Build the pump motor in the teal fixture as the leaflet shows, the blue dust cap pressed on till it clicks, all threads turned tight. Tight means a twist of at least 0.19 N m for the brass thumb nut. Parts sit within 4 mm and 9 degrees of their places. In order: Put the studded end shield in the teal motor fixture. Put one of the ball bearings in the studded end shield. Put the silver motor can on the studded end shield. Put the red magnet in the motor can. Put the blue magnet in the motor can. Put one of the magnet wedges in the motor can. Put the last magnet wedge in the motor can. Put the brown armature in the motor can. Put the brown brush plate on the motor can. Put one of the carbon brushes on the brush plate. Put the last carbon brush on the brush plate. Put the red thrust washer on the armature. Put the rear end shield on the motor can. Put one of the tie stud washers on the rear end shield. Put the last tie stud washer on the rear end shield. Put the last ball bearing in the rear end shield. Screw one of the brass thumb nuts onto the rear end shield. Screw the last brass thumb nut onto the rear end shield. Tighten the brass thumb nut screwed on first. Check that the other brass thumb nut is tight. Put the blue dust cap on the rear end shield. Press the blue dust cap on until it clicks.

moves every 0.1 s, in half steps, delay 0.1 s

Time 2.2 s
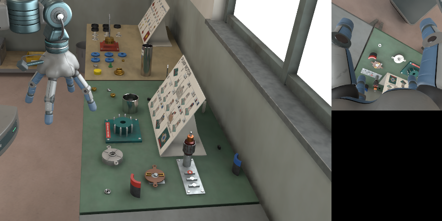C530 R434639489500600500511500599161t500407658i593500658m500593658r407500658e366583481

B500500544
R500500503 B500500551
B500500557
B500500563
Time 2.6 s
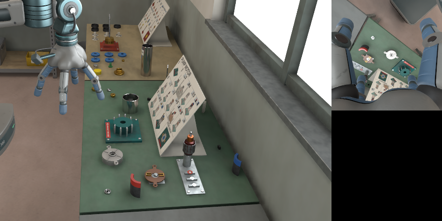C530 R438639505500600500495500600161t500407658i593500658m500593658r407500658e370583485

B500500568
B500500573
B500500576
B500500578
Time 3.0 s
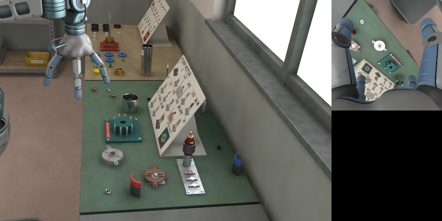C530 R438639529500600500474500596161t500407658i593500658m500593658r407500658e377583494

B500500579
B500500579
B500500578
B500500576
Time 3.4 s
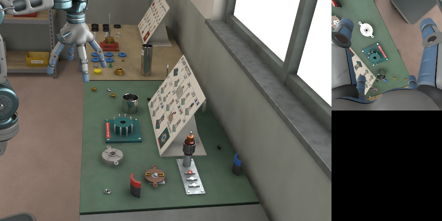C530 R433639554500600500451500587161t500407658i593500658m500593658r407500658e381583506

B500500572
B500500567
B500500561
B500500554
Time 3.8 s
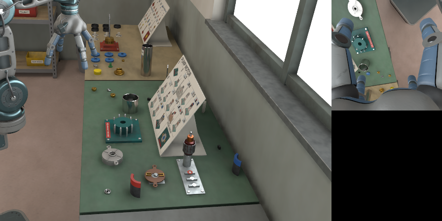C530 R424639573500600500435500576161t500407658i593500658m500593658r407500658e383583518

B500500547
B500500539
B500500531
R501500498 B500500522
